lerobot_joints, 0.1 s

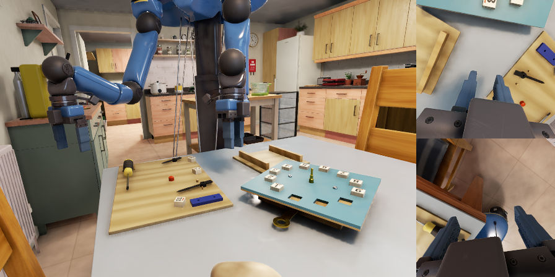R joints -8 28 83 0 -111 7, 590 -148 103, 0 0 -100, 0 -100 0, 94. L joints 15 0 121 -1 -114 54, 426 311 100, 13 5 -99, 93 -35 10, 31. Torso joints 655. Base. Camera 1005 506 267, -88 -42 -24, -42 91 -5
{"right_j1.pos": -7.6, "right_j2.pos": 28.3, "right_j3.pos": 82.6, "right_j4.pos": -0.1, "right_j5.pos": -110.9, "right_j6.pos": 7.4, "right_grip.pos": 100, "left_j1.pos": 14.9, "left_j2.pos": 0.2, "left_j3.pos": 121.4, "left_j4.pos": -0.9, "left_j5.pos": -113.6, "left_j6.pos": 54.2, "left_grip.pos": 33, "t1.pos": 654.7, "forward.pos": 0.0, "left.pos": 0.0, "turn_left.pos": 0.0}

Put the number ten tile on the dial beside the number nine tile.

{"right_j1.pos": -7.6, "right_j2.pos": 28.3, "right_j3.pos": 82.6, "right_j4.pos": -0.1, "right_j5.pos": -110.9, "right_j6.pos": 7.4, "right_grip.pos": 100, "left_j1.pos": 7.4, "left_j2.pos": -4.0, "left_j3.pos": 125.9, "left_j4.pos": -0.5, "left_j5.pos": -113.4, "left_j6.pos": 62.0, "left_grip.pos": 33, "t1.pos": 654.7, "forward.pos": -0.1, "left.pos": 0.0, "turn_left.pos": 0.0}
